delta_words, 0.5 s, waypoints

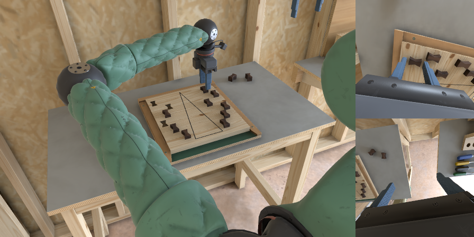R 463 362 1103, 0 100 0, 90 0 44, 110. L 71 579 979, 0 100 0, 33 0 -94, 43. Camera 641, -4 61 79, 100 6 0

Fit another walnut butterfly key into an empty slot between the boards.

R right 0 tipaway 0 L right 118 up 5 away 71 cw 9 open 3
